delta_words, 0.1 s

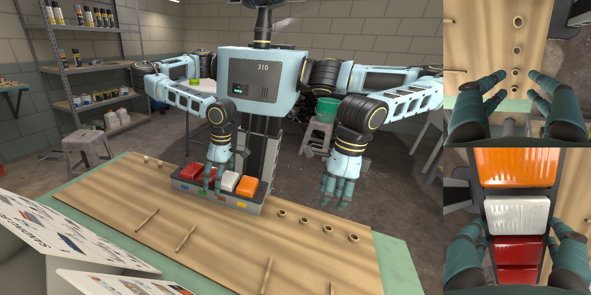R 7 399 544, 0 100 0, -37 0 -93, 102, tips 19 -59 132, 19 59 132, -19 59 132, -19 -59 132. L 291 345 408, 0 100 0, 38 0 92, 34, tips 19 25 131, 19 -25 131, -19 -25 131, -19 25 131. Base. Camera 464, 2 47 89, 100 -4 0

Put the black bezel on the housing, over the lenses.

R down 1 tipaway 0 open 9t500495500i500505500m500505500r500495500 L right 0 open 1t500500500i500500500m500499500r500500500 B500500500
